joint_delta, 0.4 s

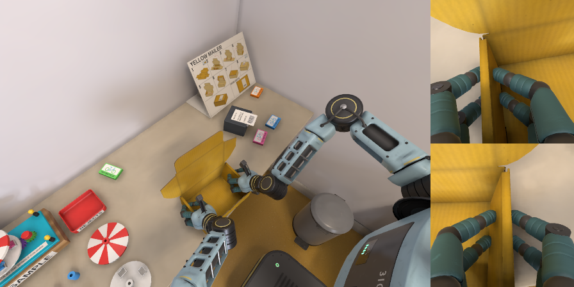R joints 95 27 -130 111 -151 66 31, 521 -117 820, 70 -7 -72, -13 -99 -3, 12, tips 19 -13 129, 19 15 129, -19 16 128, -19 -21 129. L joints 92 27 -128 105 -159 55 9, 558 90 820, 74 -9 -67, -25 -96 -14, 4, tips 19 -5 126, 19 -25 130, -19 -17 131, -19 2 128. Torso joints 673. Base. Camera 331 249 1595, 38 -46 -80, -75 -66 3

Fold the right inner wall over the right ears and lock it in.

R492552500524440460541488t500517491i500473485m500480490r500520492 L491501500494491491508496t499485488i500523492m500535481r500477485
